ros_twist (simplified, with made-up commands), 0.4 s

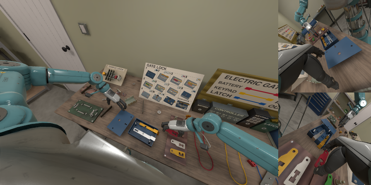R 357 -50 58, 0 0 -100, -5 100 0, 71, tips 15 4 125, 21 88 126, 3 92 125. L 346 328 91, 0 0 -100, -8 100 0, 96, tips 16 13 123, 22 -106 124, 4 -107 126. Base. Camera 104 35 619, 59 30 -75, 45 -89 0

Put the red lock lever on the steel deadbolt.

right_twist: {linear: {x: -0.090, y: 0.197, z: 0.011}, angular: {x: 0.00, y: 0.00, z: -0.11}}
right_gripper: {position: 0.056}
right_thumb: {thumb_x: 0.000, thumb_y: 0.000, thumb_z: 0.000}
right_index: {index_x: 0.000, index_y: 0.000, index_z: 0.000}
right_middle: {middle_x: 0.000, middle_y: 0.000, middle_z: 0.000}
left_twist: {linear: {x: 0.000, y: 0.000, z: 0.000}, angular: {x: 0.00, y: 0.00, z: 0.00}}
left_gripper: {position: 0.096}
left_thumb: {thumb_x: 0.000, thumb_y: 0.000, thumb_z: 0.000}
left_index: {index_x: 0.000, index_y: 0.000, index_z: 0.000}
left_middle: {middle_x: 0.000, middle_y: 0.000, middle_z: 0.000}
cmd_vel: {linear: {x: 0.000, y: 0.000}, angular: {z: 0.000}}
